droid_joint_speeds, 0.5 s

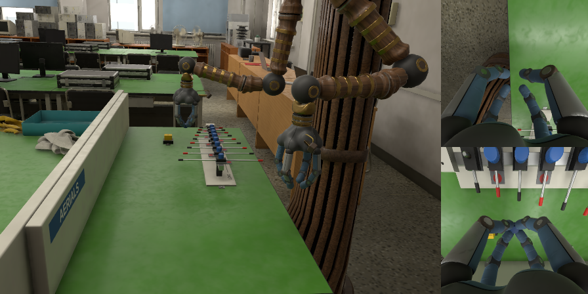R joints -2 1 5 104 0 -104 -55, 542 -255 131, 1 0 -100, 61 80 1, 12, tips 0 -16 176, 16 0 176, 0 16 176, -16 0 176. L joints -3 -51 39 133 30 -89 -152, 121 474 163, 0 0 -100, 61 79 0, 36, tips 0 28 179, 28 0 179, 0 -28 179, -28 0 179. Torso joints 636. Base. Camera 339 1572 624, 1 -95 -31, -100 -3 4

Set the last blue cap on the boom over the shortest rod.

[0.17, -0.37, 0.20, 0.47, 0.07, -0.11, -0.35, 1.00, 0.000, 0.000, 0.000, 0.000, 0.000, 0.000, 0.000, 0.000, 0.000, 0.000, 0.000, 0.000, 0.00, 0.00, 0.00, 0.00, 0.00, 0.00, 0.00, 0.82, 0.000, 0.000, 0.000, 0.000, 0.000, 0.000, 0.000, 0.000, 0.000, 0.000, 0.000, 0.000, 0.000, 0.000, 0.000, 0.000]
